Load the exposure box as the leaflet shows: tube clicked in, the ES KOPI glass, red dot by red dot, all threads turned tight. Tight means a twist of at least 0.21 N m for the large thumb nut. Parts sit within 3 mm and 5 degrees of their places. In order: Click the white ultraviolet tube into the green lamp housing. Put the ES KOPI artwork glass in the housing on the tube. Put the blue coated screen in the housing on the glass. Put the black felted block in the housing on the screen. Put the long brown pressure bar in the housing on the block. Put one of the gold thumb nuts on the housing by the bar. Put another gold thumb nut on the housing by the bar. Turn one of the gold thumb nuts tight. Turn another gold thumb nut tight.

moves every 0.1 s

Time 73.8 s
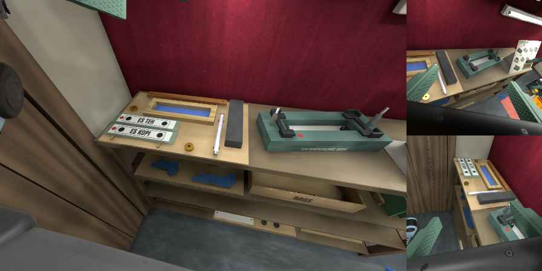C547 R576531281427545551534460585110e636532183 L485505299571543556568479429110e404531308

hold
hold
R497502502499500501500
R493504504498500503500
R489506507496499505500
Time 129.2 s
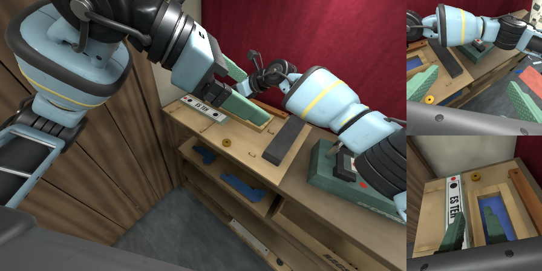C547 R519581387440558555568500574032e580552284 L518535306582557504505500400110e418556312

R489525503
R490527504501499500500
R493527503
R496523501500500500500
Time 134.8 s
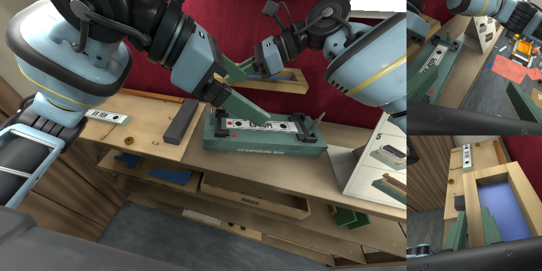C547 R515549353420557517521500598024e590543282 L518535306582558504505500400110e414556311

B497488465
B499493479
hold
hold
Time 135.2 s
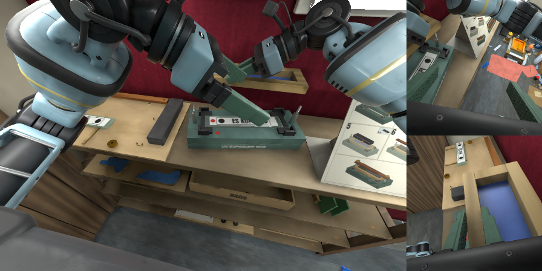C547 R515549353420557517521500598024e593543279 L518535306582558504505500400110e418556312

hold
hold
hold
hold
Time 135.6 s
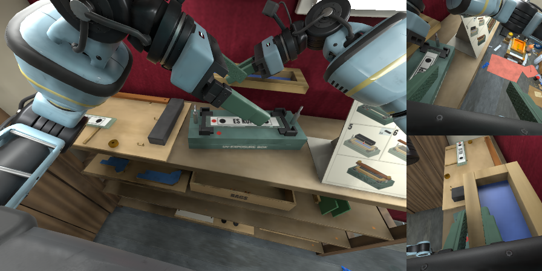C547 R515549353420558517521500598024e593543279 L518535306582557504505500400110e418556312

hold
R503505502500497500500
R506511504500494500500
R510518506500490500500
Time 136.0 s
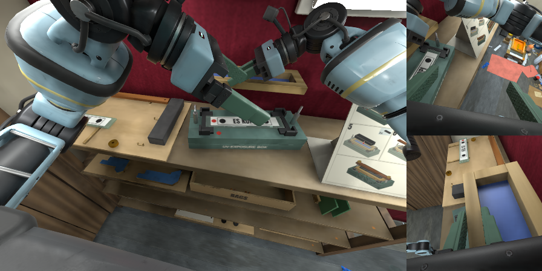C547 R517552355419557512514500599024e591544280 L518535306582558504505500400110e418556312

R512523507500488499500
R510528506500491499500
R506529504500494500500
R503526501
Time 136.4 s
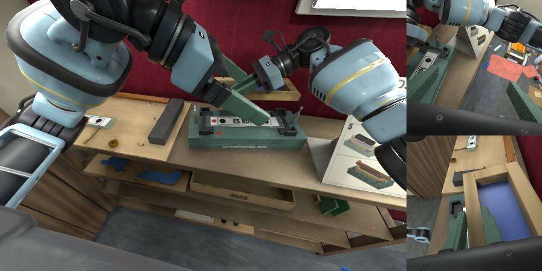C547 R521564357418557501501501600024e584547283 L518535306582558504505500400110e418556312

R501519500
R501510500
hold
hold
hold
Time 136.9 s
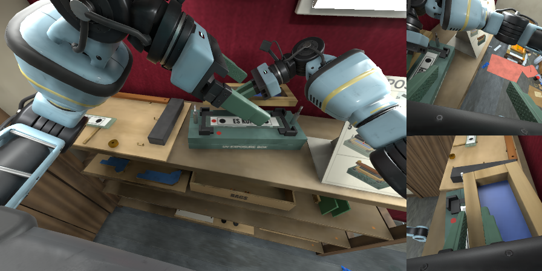C547 R521568357418557501502500600024e584550282 L518535306582557504505500400110e418556312

R500503494501500499500
R499506487
R499511480501500499500
R499513476
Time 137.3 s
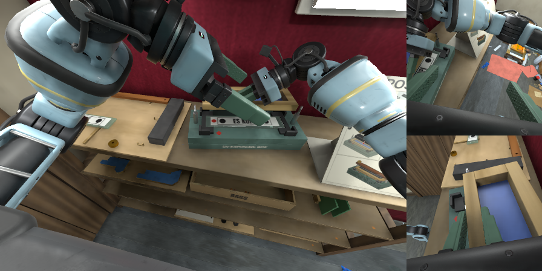C547 R520571352419558502502499600024e591554279 L518535306582557504505500400110e418556312

R500514475500500498500
R500513477
R499513484
R499512492
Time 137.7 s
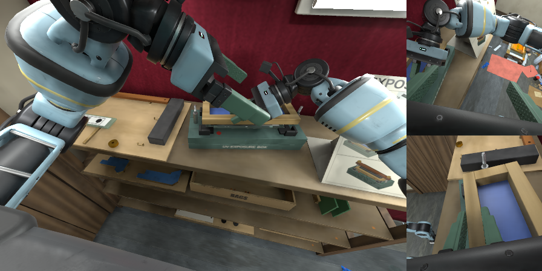C547 R520576343420560502502499600024e599559274 L518535306582557504505500400110e418556312

R500507497
R501502499501500499500
R500499500
hold
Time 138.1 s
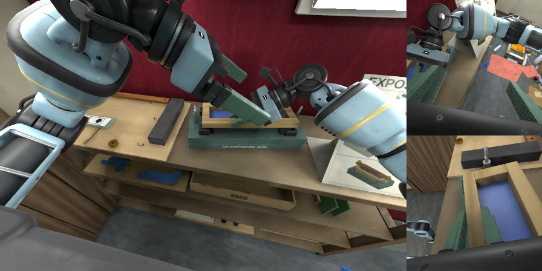C547 R520579342420560502502499600024e599560273 L518535306582557504505500400110e418556312

hold
hold
R501500500
R501502500500500499500
R500504500500500498500
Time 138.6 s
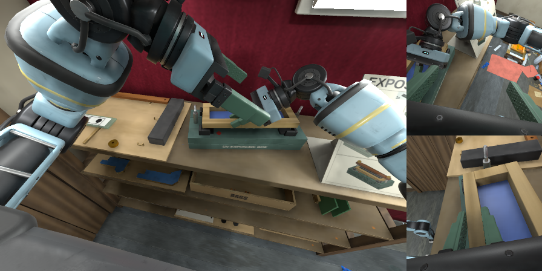C547 R520579342421561502502499600024e599560273 L518535306582557504505500400110e418556312

R499504499
R499502499500500499500
R498501499498501499500
R497500500497500500500
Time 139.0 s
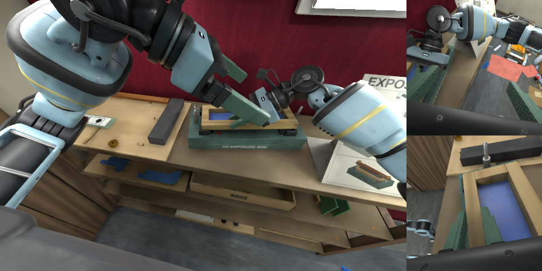C547 R519580342421562502503501600024e599560274 L518535306582557504505500400110e418556312

R498500500497500502500
R499500500498500502500
R500500499499500502500
R500500500500499502500
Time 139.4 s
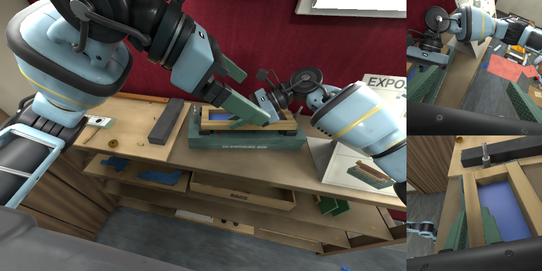C547 R519581342420560500503504600024e598561274 L518535306582557504505500400110e418556312

hold
R500500501
R500500502500499500500
R500501502501499500500
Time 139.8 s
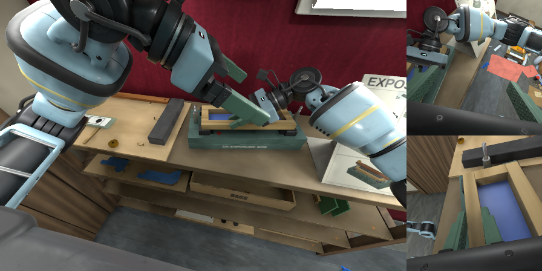C547 R519581342419559498501504600024e597561274 L518535306582557504505500400110e418556312

R500501500503500500500
R500502499504500501500
R500503499
R500504499501500500500
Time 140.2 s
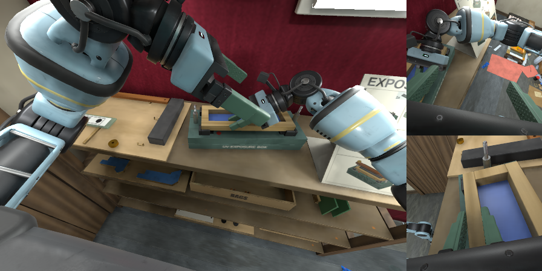C547 R519582342418558501501501600024e598563273 L518535306582557504505500400110e418556312

R500503499
R501504500502501499500
R501504500
R501503499
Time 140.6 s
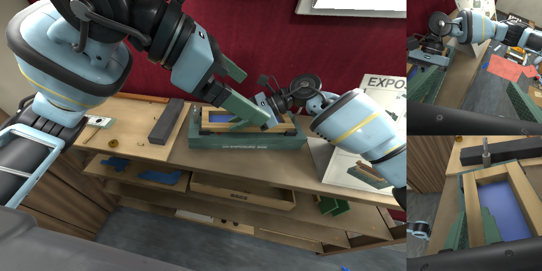C547 R519584342419558502502499600024e599564273 L518535306582557504505500400110e418556312

R500501499500500500500
R500501500
hold
hold
R500501500500500500513
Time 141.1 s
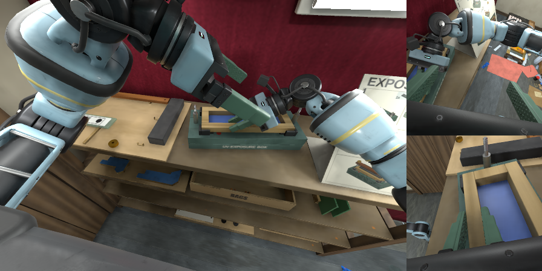C547 R520584342418558502502499600024e599564273 L518535306582557504505500400110e418556312

hold
R500501500
hold
R500495500 L499499504500498500465
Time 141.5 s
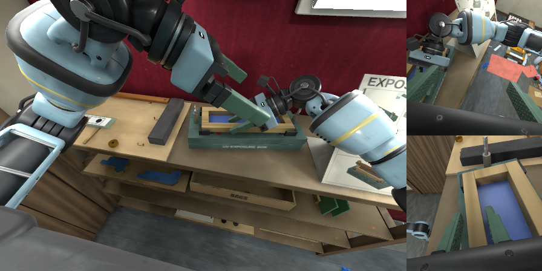C547 R519584342418558502502499600037e599564272 L518535306582557504505500400107e418556312

R500486500 L496499512500495500500
R500476500 L492498523500491500500
R500469501 L489497533500487500500
R500465499500501500500 L486496539500484500500
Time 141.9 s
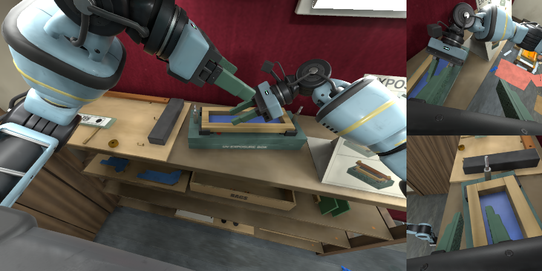C547 R520573342418558502502499600037e599560274 L515534317580558517521500402075e415555311

R501465494500502500500 L483496542500482500500
R503469485500505500500e518484492 L479495542500482500500
R505473474500508500500 L476495542500482500500
R507479464499511500500 L475499540501482500500
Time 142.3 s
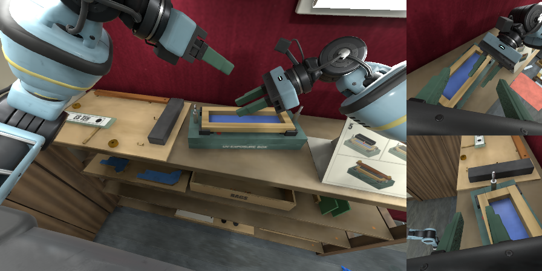C547 R521560333419558510511499599037e607553270 L505532336573558538546500411075e410552310

R509483458499513501500 L473505538501482500500
R510486455500514501500 L473513536500482500500
R510487454500514500500 L473520534500481500500
R510487454499514500500 L473527532500481500500
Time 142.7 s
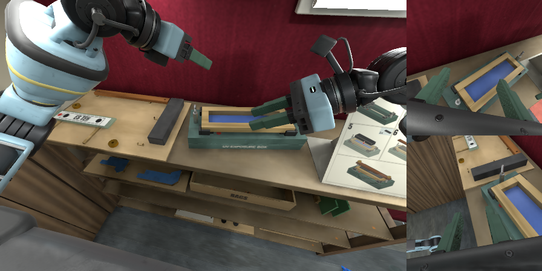C547 R525555316422558525530499595037e622549254 L495537350561558554566500425075e403554308

R510487455499514501500 L473533529500482500500
R510484457500513501500 L472536527500482500500
R509480460499510500500e516480470 L470536526501482500500
R506479468499508500500 L469537525501482500500
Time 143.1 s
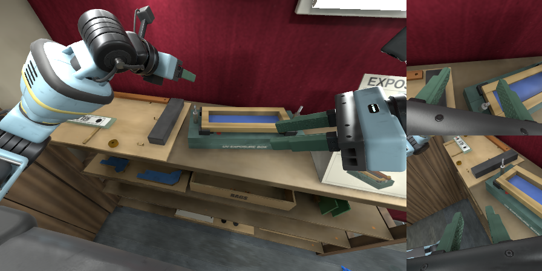C547 R530547295429557541549500587037e632542239 L481554364542557570586500449075e397562303

R504484478499505500500 L467537524500482500500
R503491487499503500500 L468536522500483500500
R501496495500501500500 L469534521500483501500
L473529517500486501500
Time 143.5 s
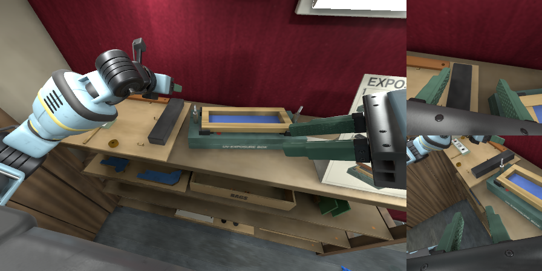C547 R531543291431558544553500585037e634539235 L469568372525557578595500469075e392569299

L479521512500490500500
L488512507500493500500
L495504503
hold
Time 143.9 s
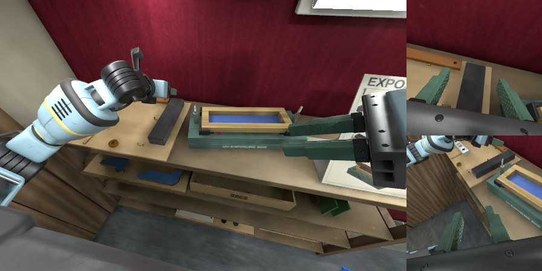C547 R530543291431557543553500585037e634539235 L463574376516557580598500480075e391571297

L500500500
hold
L502504501
L504510502
L505519503
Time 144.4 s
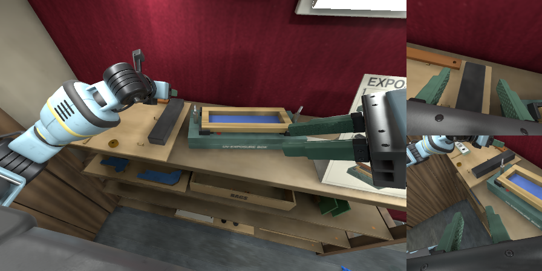C547 R530543291431558543553500585037e634539235 L464576376517558580598500480075e392572297

L506526504500501501500
L505529504
L504528502e500509496
L502525501
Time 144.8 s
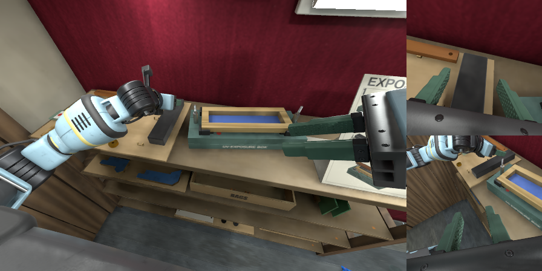C547 R530543291431558543553500585037e634539235 L466588378517558580598501479075e393576296

L500521500
L500517500
L500513500
L500509500
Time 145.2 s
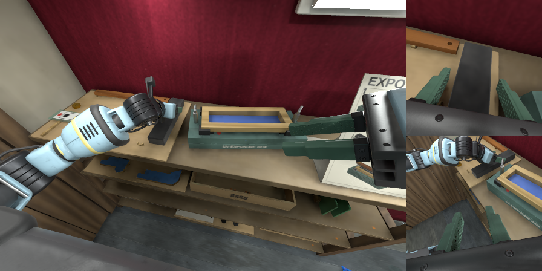C547 R530543291431558543553500585037e634539235 L466595378517558580598501479075e393579294

hold
L500501500
L500500500500500500475
hold
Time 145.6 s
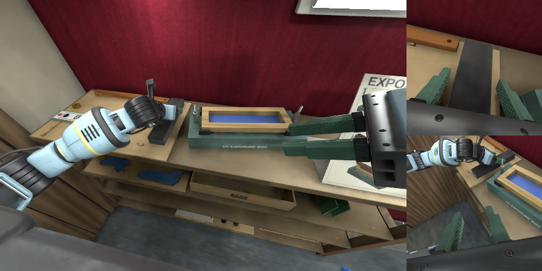C547 R530543291431558543553500585037e634539235 L466596378517558580598501479068e393580294

hold
hold
hold
hold
L500490500
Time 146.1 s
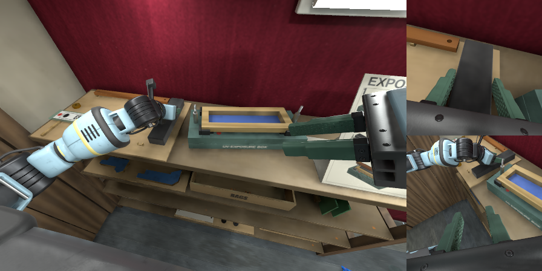C547 R530543291431558543553500585037e634539235 L466596378517558580598501479058e393580293

L500478500
L501467500
L503463500500502500500
L508461500500505500500
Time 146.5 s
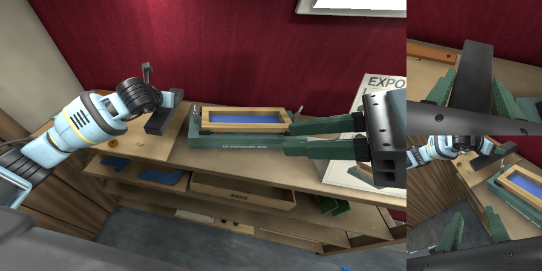C547 R530543291431558543553500585037e634539235 L467582378519558580597501477058e394575296

L513461500500509500500e503480510
L521465500500514500500e504481510
L525469500500517500500e506484510
L528472499500518500500e508486510
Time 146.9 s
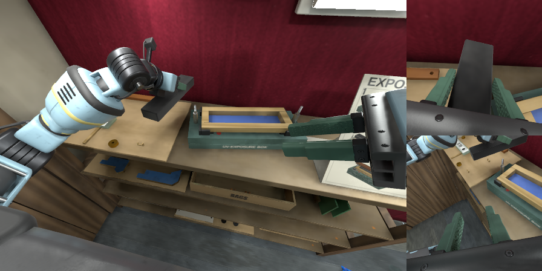C547 R530543291431558543553500585037e634539235 L476568378535558574590501456058e396568301

L529470498500519499500
L529471497500519499500
L528472496500519500500
L529474494500519500500
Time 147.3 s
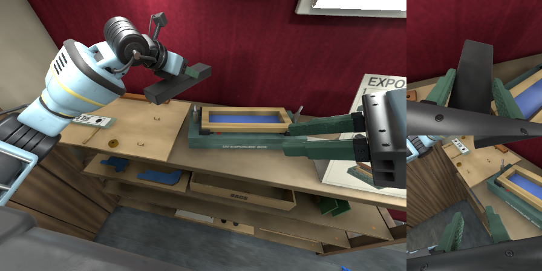C547 R530543291431558543553500585037e634539235 L489555376555558561574501432058e401561305

L530476493500519500500
L533482492500518500500
L537488489500518500500
L542497487500519500500
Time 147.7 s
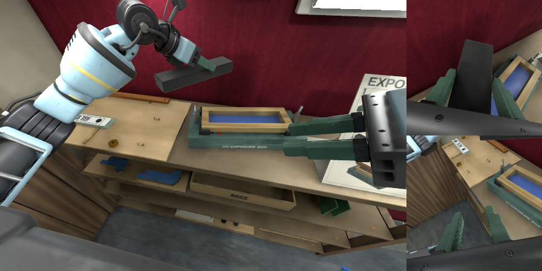C547 R530543291431558543553500585037e634539235 L504549372570558543552500415058e411557310

L546503485500519500500
L548508481500518500500
L548510478500518500500
L547511476500519500500
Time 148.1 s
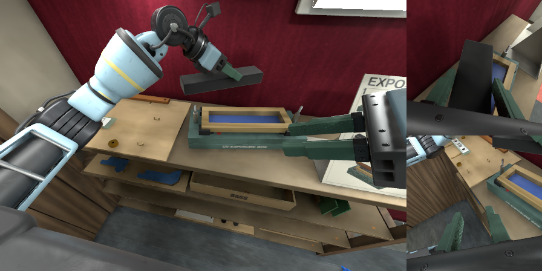C547 R530543291431558543553500585037e634539235 L525552363579558521526500403058e425557312

L545511474500519500500
L542514473500517500500
L537518475499515500500
L526525482499511500500
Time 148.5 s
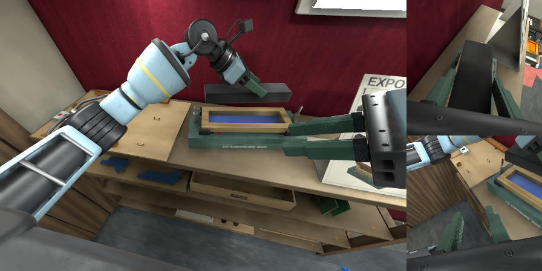C547 R530543291431558543553500585037e634539235 L543559352582557500501500400058e439559312

L515530490500506500500
L505528496
L501522499500501500500
L499512500
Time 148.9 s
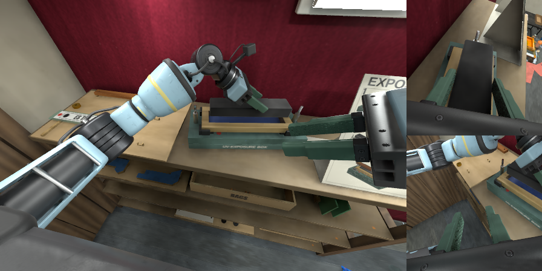C547 R530543291431558543553500585037e634539235 L545570351582557498497500400058e441565310

hold
hold
L499503502500500501500
L499506504500500502500
L499507503500500502500
